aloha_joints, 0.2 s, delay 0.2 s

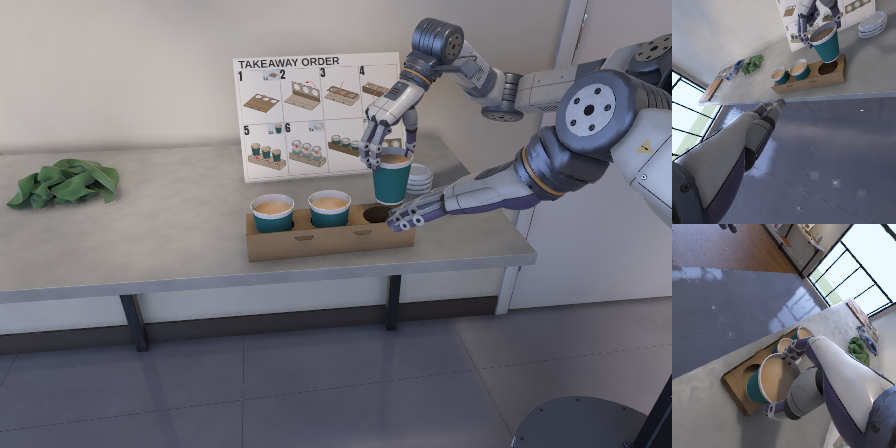R joints 47 56 -29 116 70 -84 11, 520 -250 923, -1 0 -100, 85 53 0, 71, tips 15 4 125, 24 90 125, 6 89 125, -10 43 56, -22 41 51. L joints 89 53 -77 126 77 -69 34, 466 107 953, 0 0 -100, -75 66 0, 31, tips 56 -104 75, 27 -144 96, 5 -156 100, -18 -144 98, -40 -123 85. Torso joints 585. Base. Camera 640 563 1279, -2 -85 -52, -100 2 0
[1.558, 0.921, -1.339, 2.200, 1.343, -1.209, 0.597, 0.32, 0.056, -0.104, 0.075, 0.027, -0.144, 0.096, 0.005, -0.156, 0.100, -0.018, -0.144, 0.098, -0.040, -0.123, 0.085, 0.819, 0.969, -0.501, 2.025, 1.229, -1.467, 0.189, 0.73, 0.015, 0.004, 0.125, 0.024, 0.090, 0.125, 0.006, 0.089, 0.125, -0.010, 0.043, 0.056, -0.022, 0.041, 0.051, 0.585, 0.000, 0.000, 0.000]

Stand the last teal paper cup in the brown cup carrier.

[1.557, 0.923, -1.339, 2.201, 1.343, -1.207, 0.597, 0.32, 0.055, -0.104, 0.075, 0.027, -0.144, 0.096, 0.005, -0.156, 0.100, -0.018, -0.144, 0.098, -0.040, -0.123, 0.085, 0.824, 0.910, -0.543, 1.986, 1.188, -1.441, 0.158, 0.58, 0.015, 0.016, 0.125, 0.023, 0.082, 0.126, 0.006, 0.082, 0.124, -0.010, 0.044, 0.055, -0.021, 0.041, 0.051, 0.585, 0.000, 0.000, -0.001]
